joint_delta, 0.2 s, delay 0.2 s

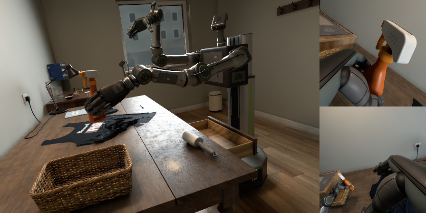R joints 94 7 89 26 -112 79, 697 76 1335, 23 73 -64, 96 -26 4, 114, tips 18 -13 147, 25 124 148, 5 125 149, -15 125 145, -33 123 122. L joints 73 34 27 38 -41 52, 1032 439 1002, 63 -57 -53, -67 -74 1, 70, tips 17 -12 148, 25 -98 149, 4 -103 149, -15 -101 144, -32 -97 130. Torso joints 574. Camera 986 1306 1172, -27 -93 -26, -95 30 -12

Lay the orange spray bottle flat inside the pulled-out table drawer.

R502501499501499501500 L500501505497496504485t503457490i499525496m501515498r500506500l500500500 T535
